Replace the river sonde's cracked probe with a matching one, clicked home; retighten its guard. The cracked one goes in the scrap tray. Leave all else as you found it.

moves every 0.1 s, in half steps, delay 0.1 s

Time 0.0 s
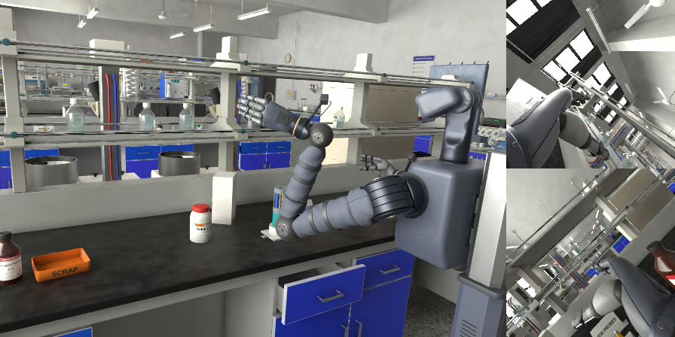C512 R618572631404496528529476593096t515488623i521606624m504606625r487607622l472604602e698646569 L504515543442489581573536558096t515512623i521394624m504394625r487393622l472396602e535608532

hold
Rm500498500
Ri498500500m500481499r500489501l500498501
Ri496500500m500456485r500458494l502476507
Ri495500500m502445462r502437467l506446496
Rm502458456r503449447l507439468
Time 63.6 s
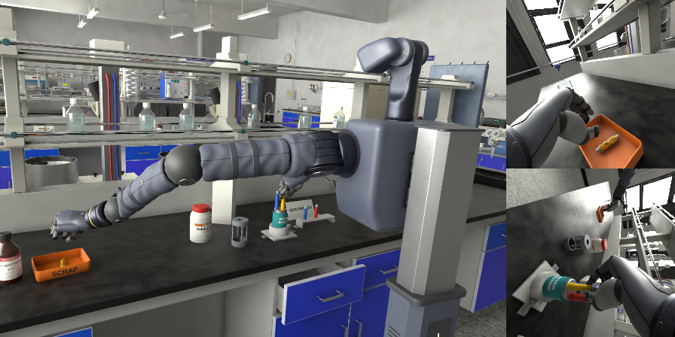C512 R535604601469581550413498450001t513535624i516558625m506545563r490543556l479542551e648574600 L364618513453582532588542522012t515472624i515434625m507457574r490460566l478461559e463548463

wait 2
Lt500501500i500498500m499500501
Lt500509502i500488502m499499512
Lt500523502i504474502m498487534
Lt500534499i507467499m498459546
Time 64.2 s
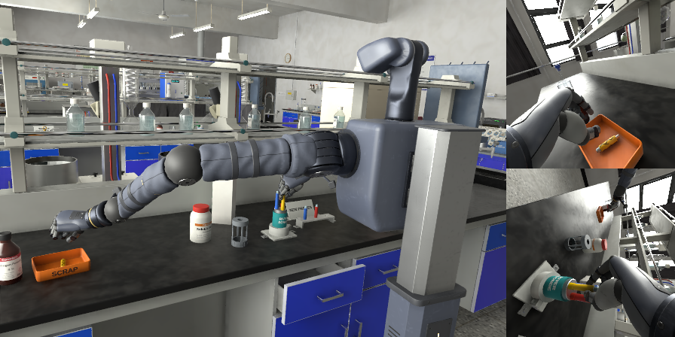C512 R536605601469581550413498450001t512536623i516558625m506545563r490543556l478542551e648574600 L364618513453582532588542522015t515474625i515431626m506457577r490460566l478461559e463548463

Lt500531497i506475498m499446538
Li506485497m502451517
Lm502472502
Lm502488499
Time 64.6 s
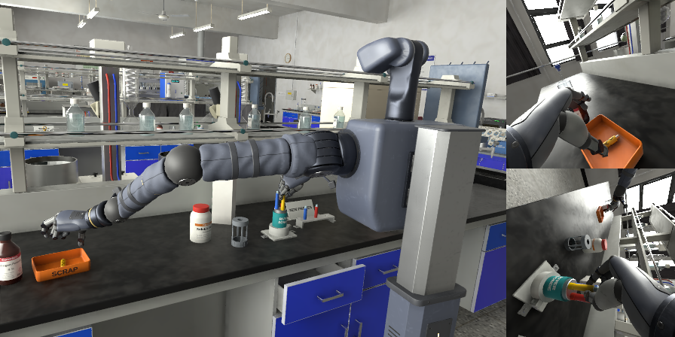C512 R536605601469581550413498450001t512536623i516558625m506545563r490543556l478542551e648574600 L364618513453582532588542522094t515510624i522397625m505406626r490460566l478461559e463548463

hold
hold
hold
R501518506t505518493i504479491 L514498511498502499500t500487501i500508501m500508500
R501514506t505516494i504481492 L534494522498504496500t500484501i500512501m500512500
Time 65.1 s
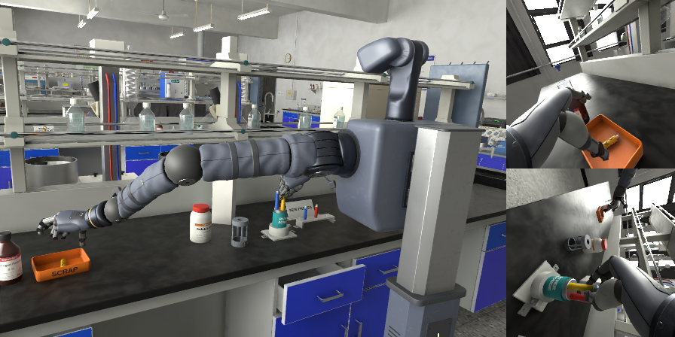C512 R536605601469581550413498450001t512536623i516558625m506545563r490543556l478542551e648574600 L364618513453582532588542522096t515512623i524395624m507394625r490460566l478461559e463548463

R500508504t505515495i503482493 L556490534494506494500t500487501i500513500m500512500
R501504503499500497500i502483493 L575486542493508493500i500504500m500505500
R500500500t502514495i501484494 L588486548491508492500i500503500m500505500
R500496500i503485494 L593484548491508492500
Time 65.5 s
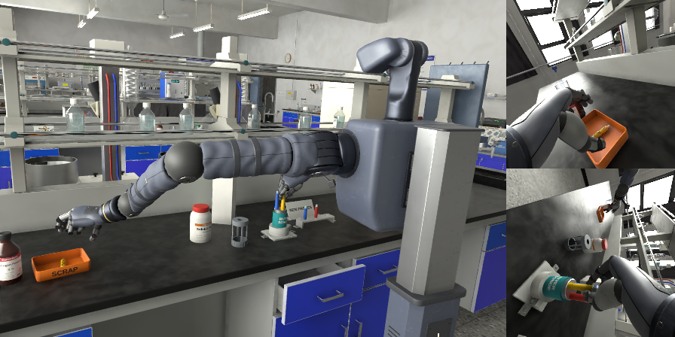C512 R535604601470582550413499450002t514535624i516558625m506545563r490543556l478542551e648574600 L376616520457585530590540517075t515497625i524408625m507406625r490460566l478461559e465544457

Rt503513496 L593486551490510489500
Ri503485495 L593486548490510489500
Rt502513496 L594488549490510489500
R500498500 L594488549491510492500
